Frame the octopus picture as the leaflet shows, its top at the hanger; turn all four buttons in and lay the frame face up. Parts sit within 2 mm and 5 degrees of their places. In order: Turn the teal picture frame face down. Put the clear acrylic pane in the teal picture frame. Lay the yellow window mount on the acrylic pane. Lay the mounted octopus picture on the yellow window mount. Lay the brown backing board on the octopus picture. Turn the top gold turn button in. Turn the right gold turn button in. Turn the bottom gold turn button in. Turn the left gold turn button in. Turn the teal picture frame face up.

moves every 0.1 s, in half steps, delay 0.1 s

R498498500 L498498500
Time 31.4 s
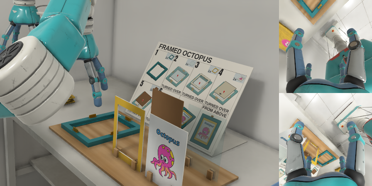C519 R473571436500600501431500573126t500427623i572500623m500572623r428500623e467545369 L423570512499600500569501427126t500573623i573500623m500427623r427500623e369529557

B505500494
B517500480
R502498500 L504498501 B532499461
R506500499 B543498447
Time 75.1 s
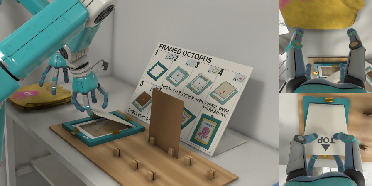C519 R470618526525593525501526403059t500464623i536500623m500536623r464500623e476526457 L435615570500600500510500599126t500572623i573500623m500427623r427500623e378529601

R490540492r499500500e497512522
R492532494
R494522494
R496516496
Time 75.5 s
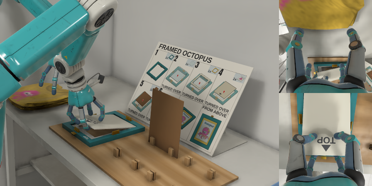C519 R468627524525593525501526403060t500464623i537500623m500537623r464500623e476529461 L435615570500600500510500599126t500572623i573500623m500427623r427500623e378529601

R494508504
R492500510
R496496512
R498498508
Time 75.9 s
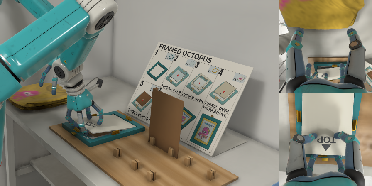C519 R467629526525593525501526403060t500464623i537500623m500537623r464500623e475530463 L435615570500600500510500599126t500572623i573500623m500427623r427500623e378529601

R496498502
R494496494
R490496490
R486496489
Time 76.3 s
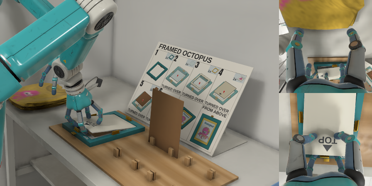C519 R466629525525593525501526403061t500464623i537500623m500537623r464500623e475530463 L435615570500600500510500599126t500572623i573500623m500427623r427500623e378529601

R483494487
R485486487
R492466492m500499500
R496450498
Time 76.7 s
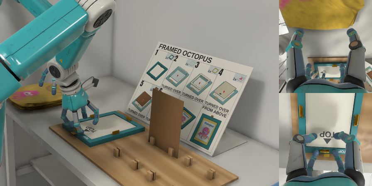C519 R463625523525593525501526403060t500464623i537500623m500537623r464500623e474527461 L435615570500600500510500599126t500572623i573500623m500427623r427500623e378529601

R498450500e491474478
R500460498
R500478500
R498492500
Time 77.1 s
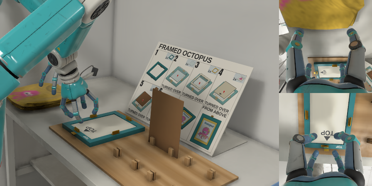C519 R463617523525593525501526403060t500464623i537500623m500537623r464500623e473523457 L435615570500600500510500599126t500572623i573500623m500427623r427500623e378529601

hold
hold
R520484493498500502500t500504500i496500500m500496500r504500500
R542468486496500504500t500510500i495500500m500490500r505500500
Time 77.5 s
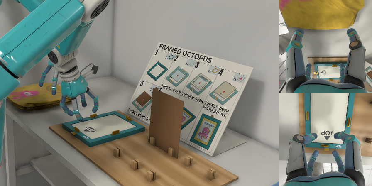C519 R465616523525594525501525403059t500464623i536500623m500536623r464500623e474523455 L435615570500600500510500599126t500572623i573500623m500427623r427500623e378529601

R559454482494502508500t500507500i495500500m500495500r505500500
R571444477492502508500i495500500m500495500r505500500
R577442477490502508500t500503500i495500500m500496500r505500500
R577442477490502510500i495500500r505500500
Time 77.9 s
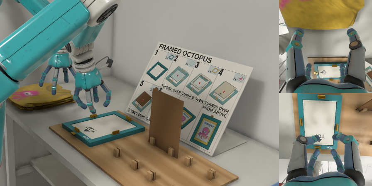C519 R478607519520596520498521402045t500471623i531500623m500530623r469500623e481524442 L435615570500600500510500599126t500572623i573500623m500427623r427500623e378529601

R577442477492502510500t500506498i491500497m500491497r509500497
R577442477492502508500t500501500i498500500m500499500r502500500
R577440477490502508500
R577442477490504508500t500498501
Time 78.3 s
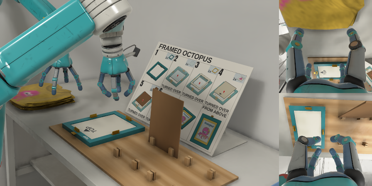C519 R497593513512599512495513401037t500475622i526500623m500525622r475500622e485527435 L435615570500600500510500599126t500572623i573500623m500427623r427500623e378529601

R577442477492504508500
R581444477492502508500
R585460475490502508500
R587476475490502508500
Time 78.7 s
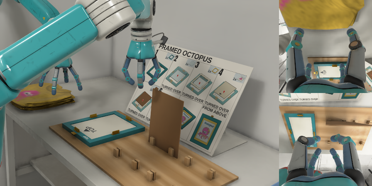C519 R513583508506600507492508401039t500474623i527500623m500526623r474500623e487530436 L435615570500600500510500599126t500572623i573500623m500427623r427500623e378529601

R575492479492502506500
R557500484494502504500
R530502491
R508500496
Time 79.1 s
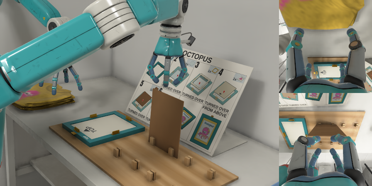C519 R528582503500600501491502400039t500474623i527500623m500526623r474500623e489535441 L435615570500600500510500599126t500572623i573500623m500427623r427500623e378529601

hold
hold
R500508500t500503500i496500500m500496500r504500500
R500522500t500504500i495500500r505500500
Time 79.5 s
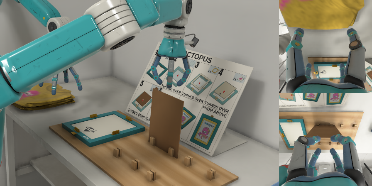C519 R528583503501600502491502400039t500474623i527500623m500526623r474500623e489535441 L435615570500600500510500599126t500572623i573500623m500427623r427500623e378529601

R498534500t500504500i495500500m500495500e504506498
R498540500500500502500t500504500i495500500m500495500r505500500
R496534502t500504500i495500500m500495500r505500500
R498530500t500504500i495500500m500495500r505500500
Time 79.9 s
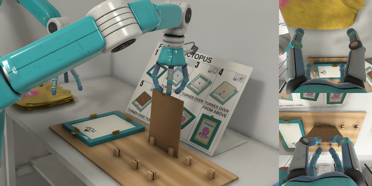C519 R528592504500600501491501400028t500479623i521500623m500521623r480500623e491538440 L435615570500600500510500599126t500572623i573500623m500427623r427500623e378529601

R498520498t500504500i495500500m500495500r505500500
R498512498t500504500i495500500m500495500r505500500
R498506498t500504500i495500500m500495500r505500500
Rt500504500i494500500m500495500r505500500
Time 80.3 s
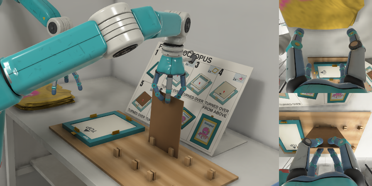C519 R528595504500600502491502400019t500483623i516500623m500516623r484500623e491539440 L435615570500600500510500599126t500572623i573500623m500427623r427500623e378529601

Rt500504500i494500500m500495500r505500500
Rt500504501i494500500m500495500r506500500
Rt500504501i494500500m500495500r506500500
Rt500505500m500494499r506500499
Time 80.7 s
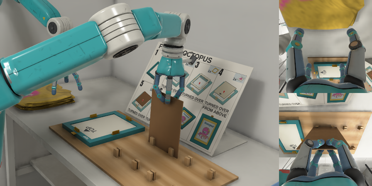C519 R528596503500600502491502400008t500489624i510500624m500510624r490500624e491539440 L435615570500600500510500599126t500572623i573500623m500427623r427500623e378529601

Rt500506499i499500499m500499499r501500499
Rt500503498i494500497m500496498r505500497
Rt500506496i487500493m500490494r512500494
Rt500510494i482500490m500483491r518500490
R498492500t500511493i481500488m500482489r519500488
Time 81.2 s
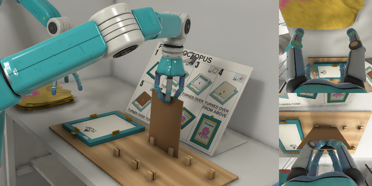C519 R528596503500600502491502400004t500491623i508500624m500509623r492500624e491539440 L435615570500600500510500599126t500572623i573500623m500427623r427500623e378529601

R498478500m500483490r518500489
R498460500t500510494i482500489
R492446504502500498500
R478442513504500496500
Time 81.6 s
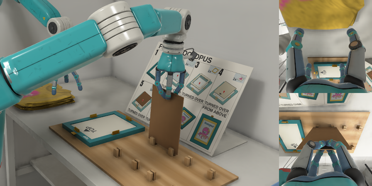C519 R528589504501600502491502400003t500492622i508500623m500508623r492500623e490537440 L435615570500600500510500599126t500572623i573500623m500427623r427500623e378529601

R453462532508500494500
R430490549512500490500
R418506557516500487500e482470497
R416510559516498487500
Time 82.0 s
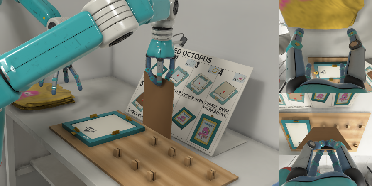C519 R517585512507599509491509401003t500492622i508500623m500508623r492500623e486530440 L435615570500600500510500599126t500572623i573500623m500427623r427500623e378529601

R418510557516498489500
R418510559516498489500
R418510559516498487500
R420510555516500487500
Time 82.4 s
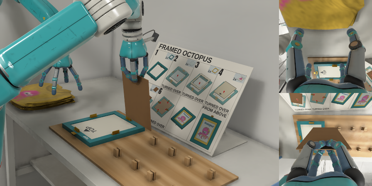C519 R497588528516596521494523403003t500492622i508500623m500508623r492500623e482526444 L435615570500600500510500599126t500572623i573500623m500427623r427500623e378529601

R432508547514500489500e469478531
R447506536510498494500
R471502519506498496500
R490498506
